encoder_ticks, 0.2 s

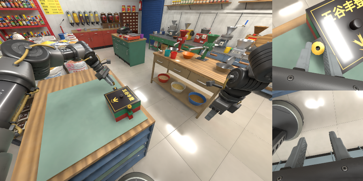R joints 136 55 -125 133 -77 21 130, 388 -365 192, 1 0 -100, 54 -84 1, 46. L joints 107 18 -128 54 -46 58 48, 680 181 170, -6 -52 -85, -99 13 0, 24. Torso joints 749. Base. Camera 134 0 572, 75 0 -66, 0 -100 0
3593,2679,631,3564,1174,2282,3522,46,3271,2257,595,2662,1526,2705,2589,24,749,0,0,2048

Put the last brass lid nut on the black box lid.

3593,2678,631,3564,1174,2282,3523,46,3277,2258,611,2680,1517,2694,2599,0,749,0,0,2048
